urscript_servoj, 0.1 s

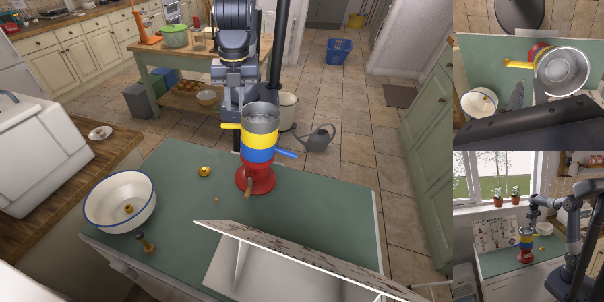R joints -1 21 77 0 84 -4, 487 4 334, -3 0 -100, -7 100 0, 22. Torso joints 580. Base. Camera 991 58 645, -71 -12 -69, -12 99 -5
servoj([-0.0097, 0.3741, 1.3395, -0.0039, 1.4586, -0.0639])
rq_move(204)
set_torso([0.580])
set_base([0.000, 0.000, 0.0000])

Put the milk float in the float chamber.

servoj([0.0791, 0.4123, 1.3110, -0.0181, 1.5184, -0.1515])
rq_move(201)
